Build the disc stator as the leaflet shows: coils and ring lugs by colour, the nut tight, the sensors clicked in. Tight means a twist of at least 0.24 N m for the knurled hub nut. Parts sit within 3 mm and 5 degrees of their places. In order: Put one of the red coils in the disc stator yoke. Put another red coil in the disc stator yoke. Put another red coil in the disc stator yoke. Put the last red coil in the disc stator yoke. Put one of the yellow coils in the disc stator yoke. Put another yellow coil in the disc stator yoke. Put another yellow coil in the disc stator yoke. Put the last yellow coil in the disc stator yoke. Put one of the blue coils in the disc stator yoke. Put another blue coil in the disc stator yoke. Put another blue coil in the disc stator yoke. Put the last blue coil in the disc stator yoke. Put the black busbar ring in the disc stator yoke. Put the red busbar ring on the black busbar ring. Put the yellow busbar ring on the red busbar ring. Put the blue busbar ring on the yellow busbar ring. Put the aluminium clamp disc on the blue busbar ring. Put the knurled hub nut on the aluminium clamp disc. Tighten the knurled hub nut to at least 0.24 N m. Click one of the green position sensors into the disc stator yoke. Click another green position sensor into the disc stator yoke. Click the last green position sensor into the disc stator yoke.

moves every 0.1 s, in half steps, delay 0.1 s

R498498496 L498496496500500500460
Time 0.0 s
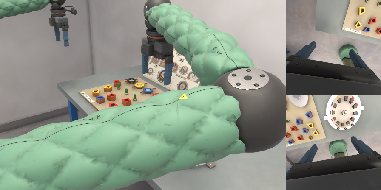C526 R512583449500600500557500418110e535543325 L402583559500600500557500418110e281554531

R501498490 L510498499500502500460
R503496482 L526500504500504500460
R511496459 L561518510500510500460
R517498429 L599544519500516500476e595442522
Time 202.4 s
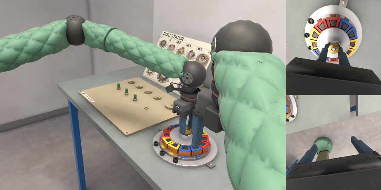C526 R538583345500600500557500418110e512564227 L541630441500600500583500556031e431554502

L498496502500606500500
L500496502500610500500e510526495
L500496502500612500500
L502496502500612500500e511522493
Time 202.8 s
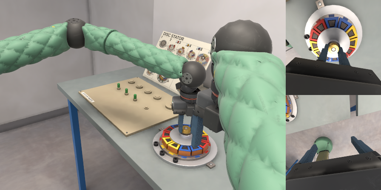C526 R538582345500600500557500418110e512564227 L541630441500600500599500484031e431558503

L502496502500612500500
L502496502500614500500e511522493
L504496502500612498500
L504496502500612498500e511518493
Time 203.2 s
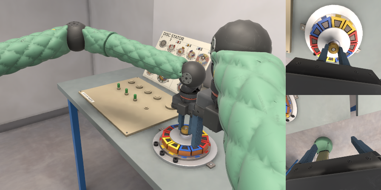C526 R538582345500600500557500418110e512564227 L540630441499600500557501418031e431561503

L504496502500612498500
L504498500498614498500e511520493
L504498500498612498500
L504496498498612498500e513520491
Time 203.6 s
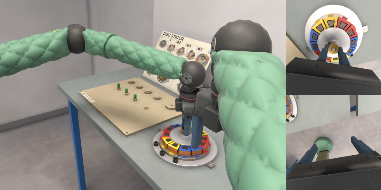C526 R538582345500600500557500418110e512564227 L540630441499600500491500400031e431562504

L502496498498612498500
L502496498498612498500e511520493
L500496498498612498500
L500496498498614498500e506516494
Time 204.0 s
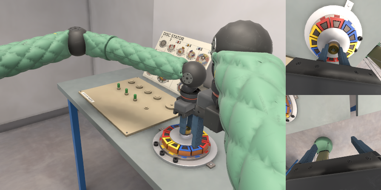C526 R538582345500600500557500418110e512563227 L541630441499600500416499446031e431565504

L500496498498614498500
L500496498498614498500e506516494
L500496498498614498500
L500496498498612500500e511516491
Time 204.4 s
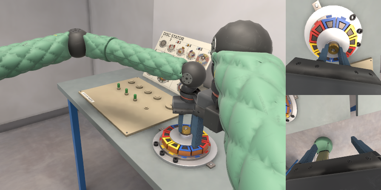C526 R538582345500600500557500418110e512564227 L541631441500600501403499523031e431567504

L500496498498614500500
L500496498498612500500e511516491
L500496498498614500500
L500496498498612498500e509514493
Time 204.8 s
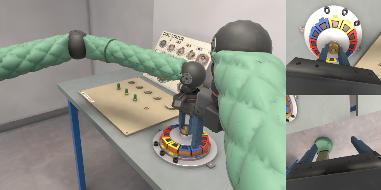C526 R538582345500600500557500418110e512564227 L541631441499600500450499587031e431569504

L500496498498610498500
L500496498498606498500e511510491
L500496498498572498500
L500496498498530500500
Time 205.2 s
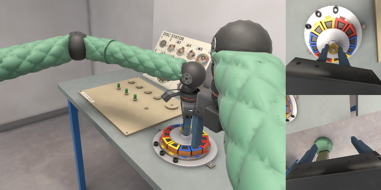C526 R538582345500600500557500418110e512564227 L541631441500600500523500597031e431569505

hold
hold
L496496500500500500500
hold
hold
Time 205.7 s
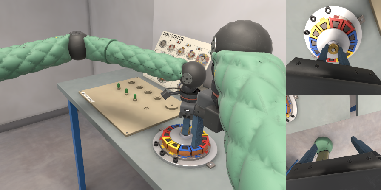C526 R538583345500600500557500418110e512564227 L541631441499600501529500596031e431569505

hold
L498496500500500500510
hold
hold
hold
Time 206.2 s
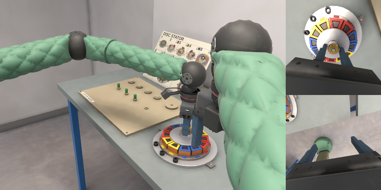C526 R538582345500600500557500418110e512564227 L541631441499600501529500596041e431569504

hold
L498498500498468498500
L500498500498422498500e511508491
L498498500500394498500
L498496500500388500500e511498489
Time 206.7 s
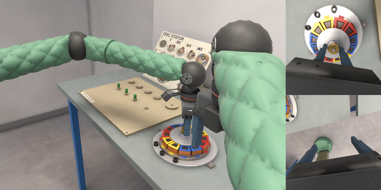C526 R538582345500600500557500418110e512563227 L541631441500600500493500600041e431569505

L496498500500384500500
L498494500500386500500e511500489
L498494500500384500500
L498496500500386500500e511498489
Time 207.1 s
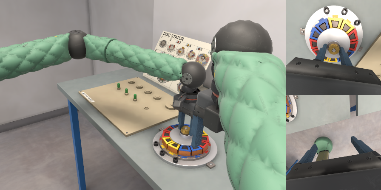C526 R538583345500600500557500418110e512564227 L541631441500600500421500562041e431568504

L498496500500384500500
L498496500500384500500e511498489
L496498502500386500500
L496496502500386500500e511496489
